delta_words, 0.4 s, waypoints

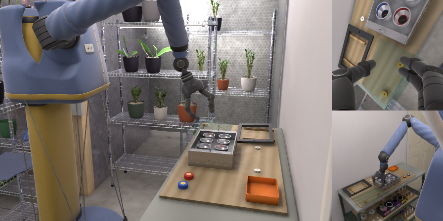R 179 410 1488, 42 90 -13, -91 40 -11, 57, tips 0 -40 176, 15 39 178, -15 39 178. Base. Camera 551, 0 26 97, 100 1 0

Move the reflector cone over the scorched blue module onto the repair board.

R right 60 up 3 near 120 tipaway 1 ccw 18 tipleft 19 open 1t500500500i500500500m500500500 B500500500
